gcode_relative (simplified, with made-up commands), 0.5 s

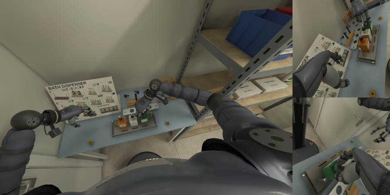R 405 -65 142, 0 0 -100, -42 91 0, 38, tips 15 20 124, 24 73 126, 6 73 125, -10 40 65, -22 39 59. L 411 274 216, 0 0 -100, -71 71 0, 62, tips 15 -8 125, 24 -85 125, 6 -85 125, -10 -40 66, -21 -39 60. Base. Camera 121 -18 738, 56 -13 -82, -23 -97 0

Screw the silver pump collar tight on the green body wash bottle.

T1 G91 G1 X-1.0 Y0.2 Z0.0 A-0.1 B0.0 C40.5 S24.5
T1 M100 (thumb) 0.0 5.1 0.0
T1 M100 (index) 0.0 -8.1 -0.6
T1 M100 (middle) 0.0 -6.5 0.0
T1 M100 (ring) 0.0 0.0 1.0
T2 G91 G1 X0.0 Y0.0 Z0.0 A0.0 B0.0 C0.0 S61.5
